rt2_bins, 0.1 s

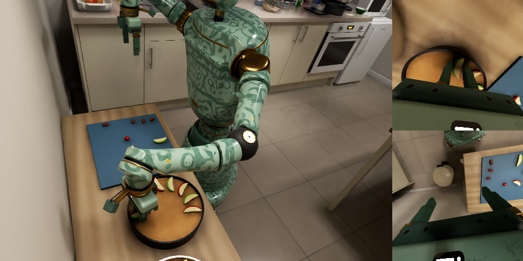R 407 -164 271, 0 0 -100, 0 100 0, 110. L 599 433 51, 0 1 -100, 14 -99 -1, 25. Base. Camera 730 792 704, -46 -60 -65, -85 50 14

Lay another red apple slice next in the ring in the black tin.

0 128 128 128 128 128 128 0 128 128 136 128 128 128 197 128 128 128
